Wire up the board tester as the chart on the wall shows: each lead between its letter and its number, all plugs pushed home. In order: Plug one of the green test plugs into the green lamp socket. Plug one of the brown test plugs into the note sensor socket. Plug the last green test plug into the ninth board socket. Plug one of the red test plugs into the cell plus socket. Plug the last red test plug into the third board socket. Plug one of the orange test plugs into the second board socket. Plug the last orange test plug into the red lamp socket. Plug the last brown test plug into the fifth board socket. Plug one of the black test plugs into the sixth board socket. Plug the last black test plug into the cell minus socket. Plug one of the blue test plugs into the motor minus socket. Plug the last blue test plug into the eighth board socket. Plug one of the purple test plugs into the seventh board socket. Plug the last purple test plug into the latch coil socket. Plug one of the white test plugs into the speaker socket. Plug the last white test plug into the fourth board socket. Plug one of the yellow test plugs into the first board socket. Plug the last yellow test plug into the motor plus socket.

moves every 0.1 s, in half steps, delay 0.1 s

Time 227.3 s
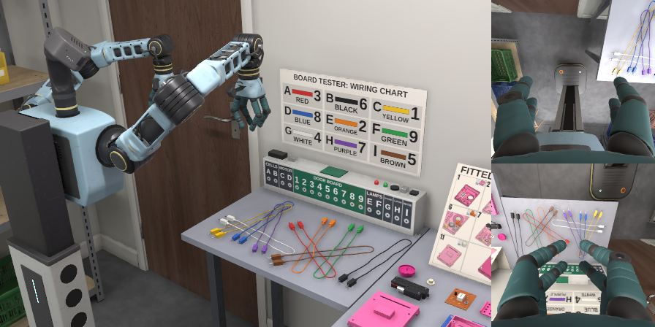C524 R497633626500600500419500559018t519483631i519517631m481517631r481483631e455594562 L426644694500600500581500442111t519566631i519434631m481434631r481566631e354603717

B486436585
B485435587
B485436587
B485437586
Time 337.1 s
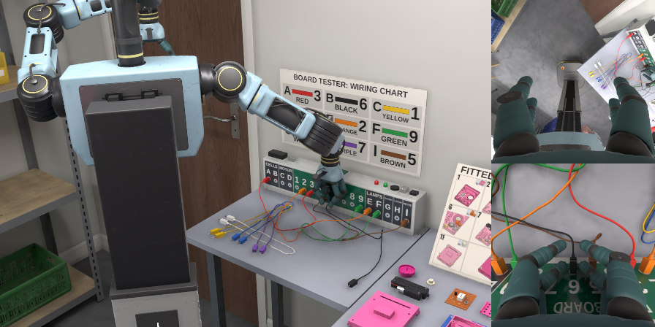C524 R557717662500600500423500564017t519483631i519517631m481517631r481483631e541632593 L422600676500600500599500512111t519566631i519434631m481434631r481566631e355559642

R494462481500518500500
R493474467500534500500
R490486447500554500500
R489494432500570500500
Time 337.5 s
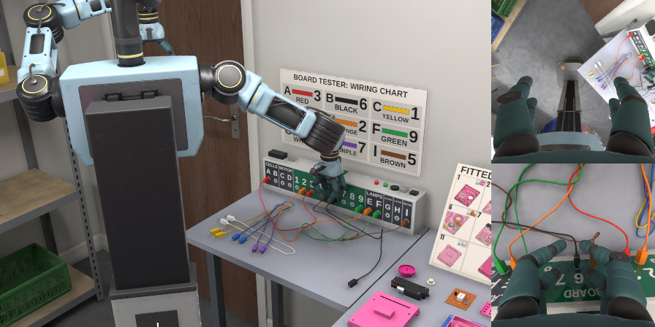C524 R556711659500600501432500573017t519483631i519517631m481517631r481483631e541629588 L422600676500600500599500512111t519566631i519434631m481434631r481566631e355559642

R489498421500582500500
R491500415500588500500
R493500416499590502500
R495500417499592502500e457512432
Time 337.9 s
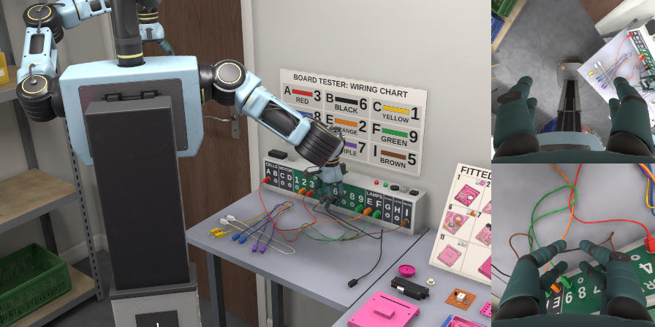C524 R555711646500600501473499596017t519483631i519517631m481517631r481483631e537631576 L422600676500600500599500512111t519566631i519434631m481434631r481566631e355559642

R497500418500590500500
R497500418498590499500
R498500416498590499500
R500498415500590500500e428526447
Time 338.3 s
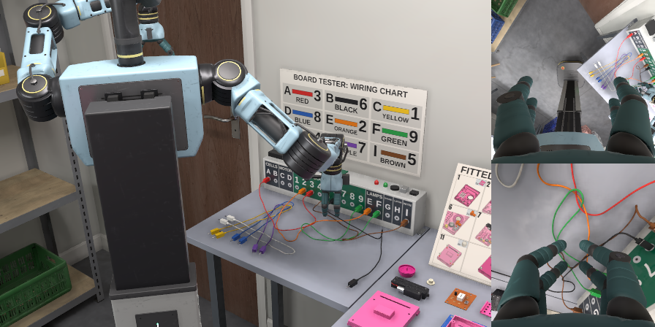C524 R554711632500600501527499596017t519483631i519517631m481517631r481483631e529634564 L422600676500600500599500512111t519566631i519434631m481434631r481566631e355559642

R503498413500590500500e417534454
R505500412500590500500e417532460
R505502412498590499500
R506500410498588499500
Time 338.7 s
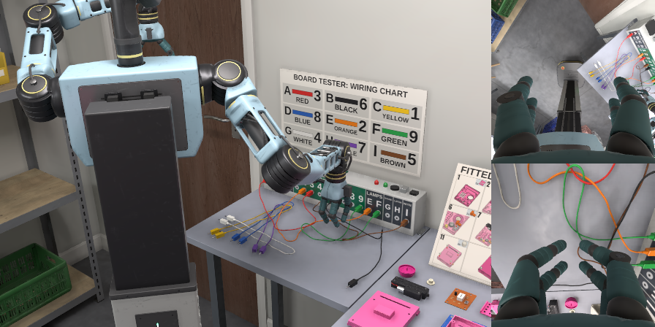C524 R555711617500600501573499569017t519483631i519517631m481517631r481483631e515638555 L422600676500600500599500512111t519566631i519434631m481434631r481566631e355560642

R509500409498588499500
R509500407500588500500
R510500405500590500500
R509500403498590499500
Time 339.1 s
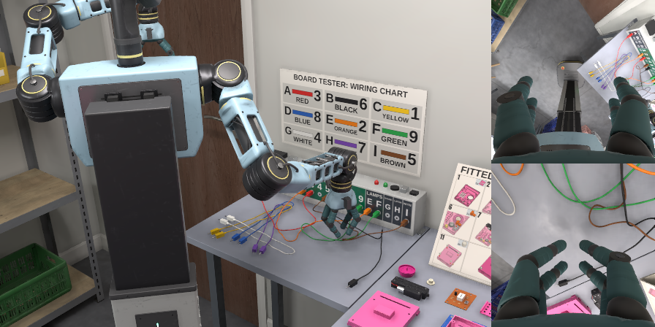C524 R557711602500600501597500523017t519483631i519517631m481517631r481483631e504640550 L422600676500600500599500512111t519566631i519434631m481434631r481566631e355560642

R510498401498590499500
R510498399498588499500
R511500397498588499500
R509500397498586499500
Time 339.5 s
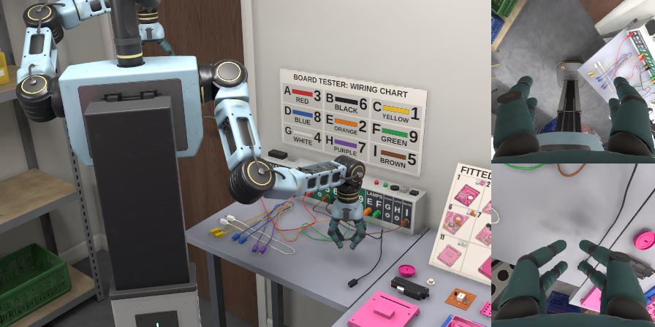C524 R559711585500600500595500469017t519483631i519517631m481517631r481483631e494641548 L422600676500600500599500512111t519566631i519434631m481434631r481566631e355560642

R508504407498578499500
R504506422500566500500
R502508445500544500500
R501506468498526499500
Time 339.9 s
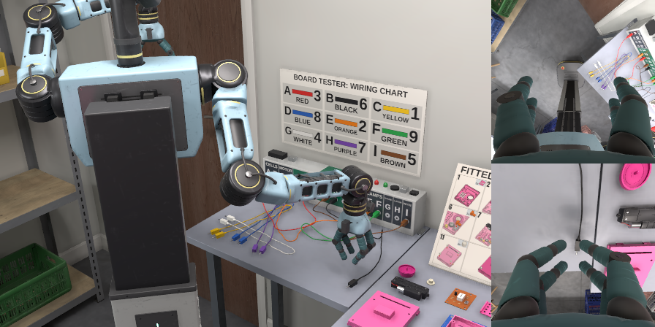C524 R561712570500600500572500431017t519483631i519517631m481517631r481483631e489642548 L422600676500600500599500512111t519566631i519434631m481434631r481566631e355560642

R499504485
hold
hold
R498498499501500498500
hold
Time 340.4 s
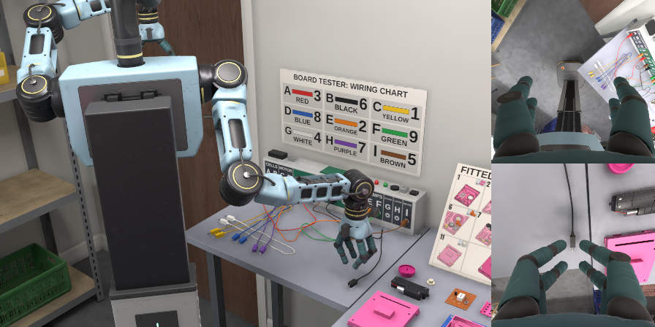C524 R561712567500600499567500425017t519483631i519517631m481517631r481483631e488643548 L422600676500600500599500512111t519566631i519434631m481434631r481566631e355560642

hold
hold
R502506501
R505516504
R511536511
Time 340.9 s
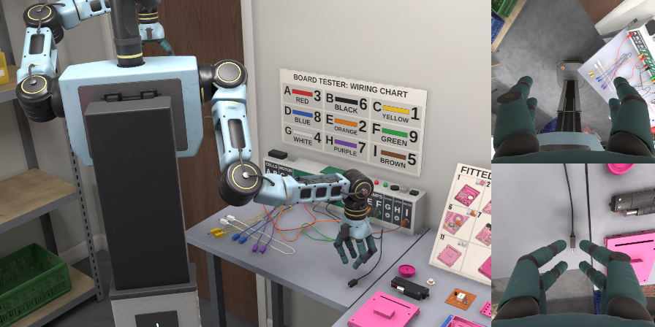C524 R561713567500600500567500425017t519483631i519517631m481517631r481483631e488643548 L422600676500600500599500512111t519566631i519434631m481434631r481566631e355560642

R514550514
R514562514502500501500
R509562510
R505554504
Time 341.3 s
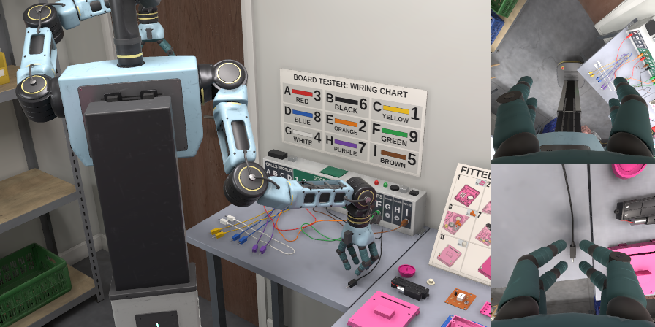C524 R563720569500600500567500425017t519483631i519517631m481517631r481483631e492645551 L422600676500600500599500512111t519566631i519434631m481434631r481566631e355560642

R499540502
R498524499
R498512499
hold
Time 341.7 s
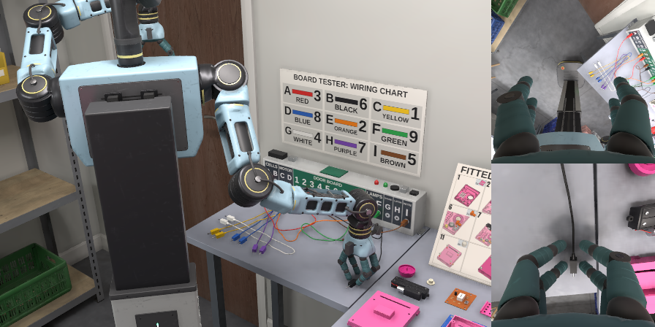C524 R564728570499600501567501425017t519483631i519517631m481517631r481483631e494648554 L422600676500600500599500512111t519566631i519434631m481434631r481566631e355560642

hold
hold
Rt500505500i500495500m500495500r500505500
R498500499
Rt500505500i500495500m500495500r500505500
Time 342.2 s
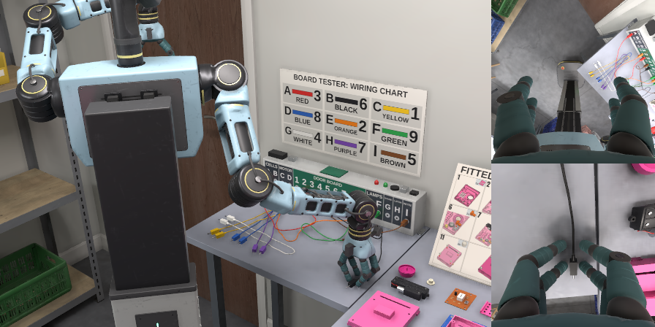C524 R564729570500600500567500425015t519484631i519516631m481516631r481484631e494648555 L422600676500600500599500512111t519566631i519434631m481434631r481566631e355560642

Rt500505500i500495500m500495500r500505500
Rt500505500i500495500m500500499r500501500
Rt500505500i500495500m500500499
Rt500505500i500495500r500500499
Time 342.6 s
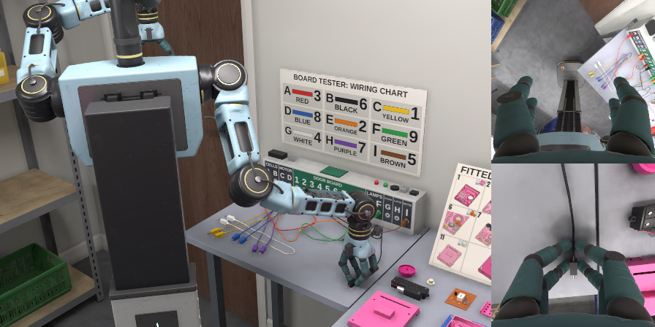C524 R564729570500600500567500425002t519491631i519510631m481513632r481488632e494648555 L422600676500600500599500512111t519566631i519434631m481434631r481566631e355560642

Rt500505497i500492496m500489496r500511496
Rt500516491i500476486m500472487r500528486
R499500497t500525483i500463472m500461474r500539473
Rt500528481i500462468m500459469r500541468
